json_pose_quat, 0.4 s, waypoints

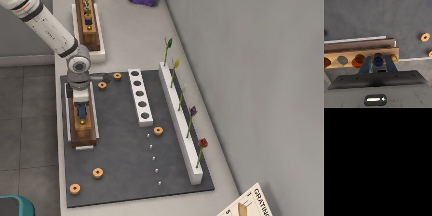R 505 15 124, 0 0 -100, 0 -100 0, 41. Base. Camera 481 -999 1154, 21 68 -70, 98 -20 9
{"arm": {"position": [0.505, 0.015, 0.124], "rotation": [0.000, 1.000, 0.001, 0.002], "gripper": 0.041}, "base": [0.000, 0.000, 0.000]}

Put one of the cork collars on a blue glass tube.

{"arm": {"position": [0.505, 0.014, 0.142], "rotation": [-0.001, 1.000, 0.001, 0.002]}}
